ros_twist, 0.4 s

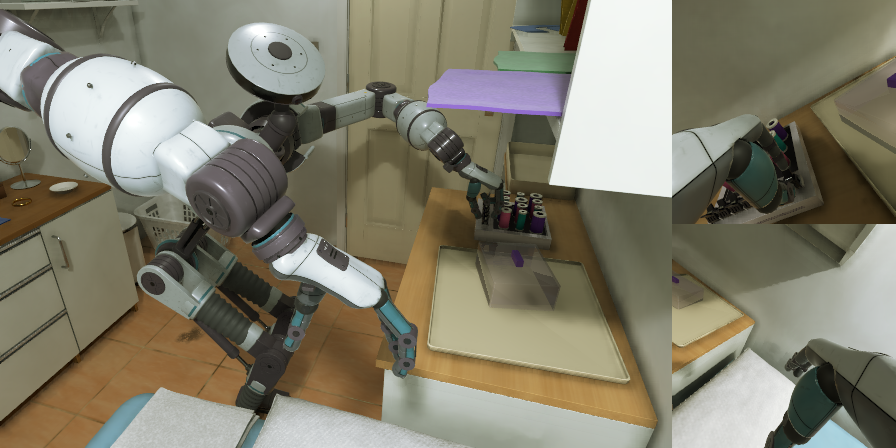R 472 -684 290, 0 0 -100, 100 0 0, 119, tips 21 -14 152, 30 130 154, 6 130 155. L 754 223 82, 14 -1 -99, -99 -4 -14, 11, tips 22 -35 153, 24 -80 155, 9 -53 92. Base. Camera 551 -1133 701, -18 87 -45, 98 20 0

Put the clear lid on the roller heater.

right_twist: {linear: {x: 0.000, y: 0.000, z: 0.000}, angular: {x: 0.00, y: 0.00, z: 0.00}}
right_gripper: {position: 0.119}
right_thumb: {thumb_x: 0.000, thumb_y: 0.000, thumb_z: 0.000}
right_index: {index_x: 0.000, index_y: 0.000, index_z: 0.000}
right_middle: {middle_x: 0.000, middle_y: 0.000, middle_z: 0.000}
left_twist: {linear: {x: 0.011, y: -0.053, z: 0.129}, angular: {x: 0.01, y: 0.20, z: 0.00}}
left_gripper: {position: 0.011}
left_thumb: {thumb_x: 0.000, thumb_y: 0.000, thumb_z: 0.000}
left_index: {index_x: 0.000, index_y: 0.000, index_z: 0.000}
left_middle: {middle_x: -0.002, middle_y: 0.000, middle_z: 0.004}
cmd_vel: {linear: {x: 0.000, y: 0.000}, angular: {z: 0.000}}
